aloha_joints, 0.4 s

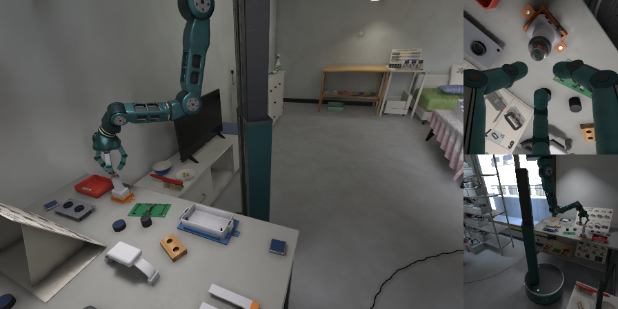R joints -21 8 92 -29 -64 -133, 493 109 163, 10 3 -99, -94 34 -9, 34, tips 0 -26 152, 22 13 153, -21 12 152. Torso joints 838. Base. Camera 130 938 601, -13 -87 -47, -98 18 -6
[-0.373, 0.136, 1.598, -0.499, -1.111, -2.321, 0.23, 0.000, -0.026, 0.152, 0.022, 0.013, 0.153, -0.021, 0.012, 0.152, 0.838, 0.000, 0.000, 0.000]

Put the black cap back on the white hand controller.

[-0.655, -0.103, 1.770, -0.700, -0.835, -2.044, 0.40, 0.000, -0.038, 0.152, 0.033, 0.019, 0.153, -0.033, 0.019, 0.152, 0.838, 0.000, 0.000, 0.000]
